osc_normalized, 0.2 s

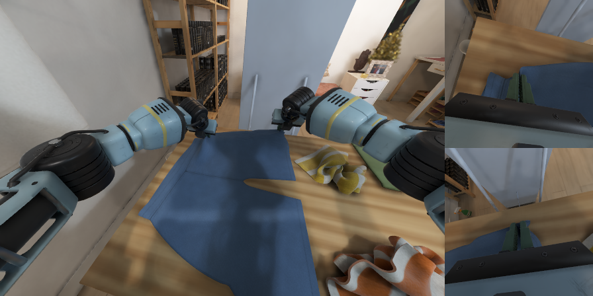R 799 -265 359, 56 -12 -82, -21 -98 0, 8. L 782 68 332, 56 -12 -82, -23 -97 -1, 4. Base. Head 0 40. Camera 228 0 721, 76 0 -65, 0 -100 0

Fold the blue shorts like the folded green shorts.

[-0.077, 0.017, 0.196, 0.000, 0.000, 0.000, 0.90, -0.036, 0.006, 0.116, 0.000, 0.000, 0.000, 1.00, 0.000, 0.000, 0.000, 0.000, 0.000]
